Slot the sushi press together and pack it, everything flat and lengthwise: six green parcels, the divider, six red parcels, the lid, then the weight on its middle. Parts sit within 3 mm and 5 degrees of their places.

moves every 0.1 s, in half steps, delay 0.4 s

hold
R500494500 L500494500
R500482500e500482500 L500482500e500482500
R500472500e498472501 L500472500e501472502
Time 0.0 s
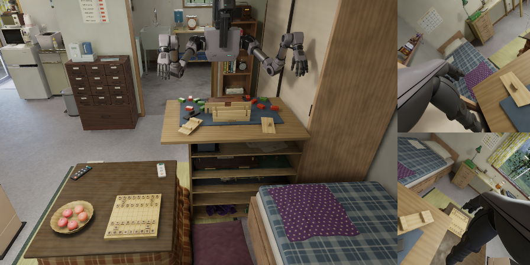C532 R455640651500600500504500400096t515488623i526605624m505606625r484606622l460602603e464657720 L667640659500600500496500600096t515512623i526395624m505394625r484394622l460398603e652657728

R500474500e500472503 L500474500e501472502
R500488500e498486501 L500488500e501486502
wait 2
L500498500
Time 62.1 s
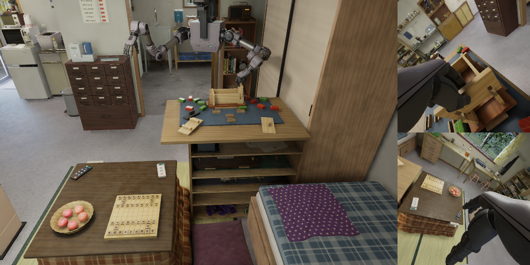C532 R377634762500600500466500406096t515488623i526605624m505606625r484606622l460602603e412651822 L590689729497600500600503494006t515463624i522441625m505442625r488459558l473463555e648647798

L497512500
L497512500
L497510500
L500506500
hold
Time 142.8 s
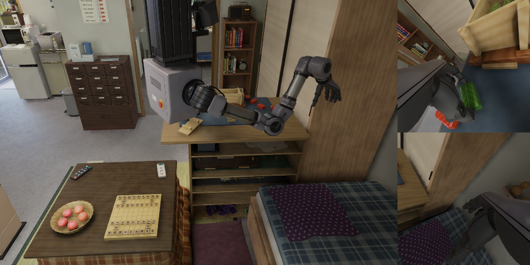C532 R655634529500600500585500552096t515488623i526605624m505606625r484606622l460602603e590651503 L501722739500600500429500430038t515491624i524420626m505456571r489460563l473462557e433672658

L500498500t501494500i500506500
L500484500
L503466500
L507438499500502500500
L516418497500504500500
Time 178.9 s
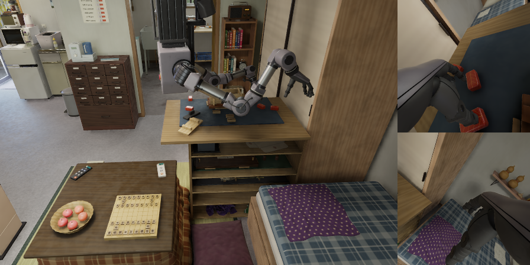C532 R632634552500600500599500517096t515488623i526605624m505606625r484606622l460602603e562651552 L625714717500600499427500568051t515499625i524409626m505457574r489460566l473462559e535668707

hold
hold
hold
hold
L501518502t500498500i500501500
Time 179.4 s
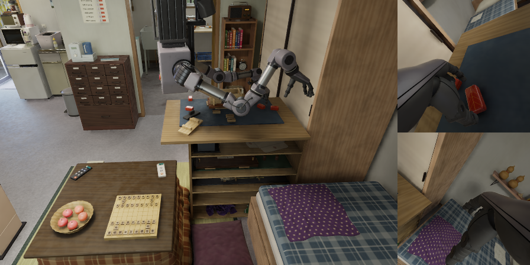C532 R632634552500600500599500517096t515488623i526605624m505606625r484606622l460602603e562651552 L632716707500600500432500574051t515499625i524409626m505457574r489460566l473462559e542660701

L501534502t501497500i500503500
L500532500
L500522500t500497500i500503500
L500512500t500497500i500503500
Lt500497500
Lt500497500i500503500
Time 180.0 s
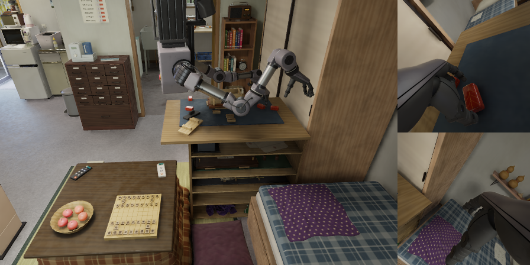C532 R632634552500600500599500517096t515488623i526605624m505606625r484606622l460602603e562651552 L632720707500600500432500573049t515497625i524410626m505457574r489460566l473462559e542658701

Lt500497500i500503500
Li500503500
Lt500498500i500503500
Lt500498500i500504500
Lt500501500i500501500
Lt500496500i500504500m500500498r500500499l500500499
Lm500500497r500500497l500500497
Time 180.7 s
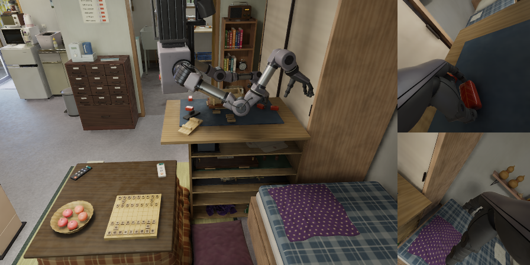C532 R632634552500600500599500517096t515488623i526605624m505606625r484606622l460602603e562651552 L632723707500600500432500573040t515492625i524417626m505457574r489460566l473462559e543657701

Lt500495500i500505499m500500497
Lt500495500m500500497r500500497
Lm500500497r500500497l500499498
Lt501494500i500505500m500500497
Lm500500497r500499498l500499498
hold
L502500499
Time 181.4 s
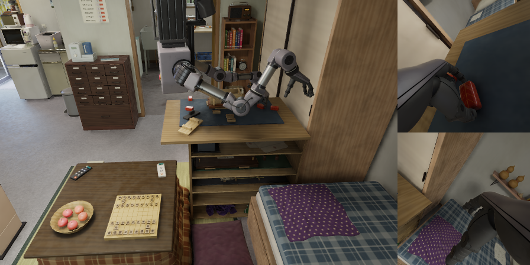C532 R632634552500600500599500517096t515488623i526605624m505606625r484606622l460602603e562651552 L632723707500600500432500573038t515491625i524419625m505456570r489460562l473462556e543657701

hold
hold
hold
L500484500t500495499i499505499r500499499
L498462501
